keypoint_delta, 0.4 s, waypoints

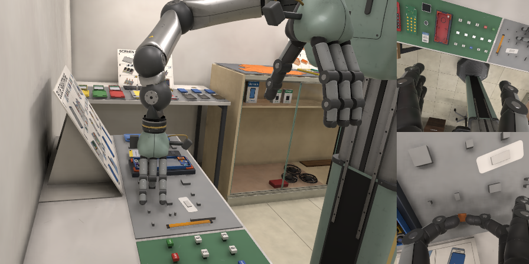R -86 399 774, 1 100 -4, 16 -4 -99, 8, tips 0 -14 129, 23 92 138, 0 12 130, -23 92 138. L 163 92 481, 0 100 0, -45 0 90, 126, tips 0 76 145, 23 -74 147, 0 -74 147, -23 -74 147. Base. Camera 1282, 3 30 95, 100 -9 0

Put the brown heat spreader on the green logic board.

R497480507500499491500499508t500503498i500500500m500496498r500500500 L500500500 B500500500
